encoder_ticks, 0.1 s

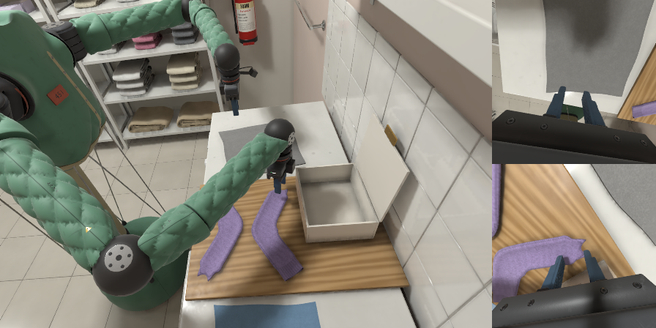R joints 64 41 -71 94 -111 95 -105, 822 -226 43, -3 -5 -100, 44 89 -5, 37. L joints 89 39 -95 114 -94 85 -106, 692 85 157, 0 0 -100, -2 -100 0, 32. Torso joints 745. Camera 767 -846 750, -5 72 -69, 99 -4 -12
2771,2512,1244,3114,787,3131,858,37,3056,2494,966,3342,977,3013,839,32,745

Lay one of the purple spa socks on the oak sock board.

2768,2509,1242,3113,784,3128,860,37,3056,2494,966,3341,977,3013,839,32,745
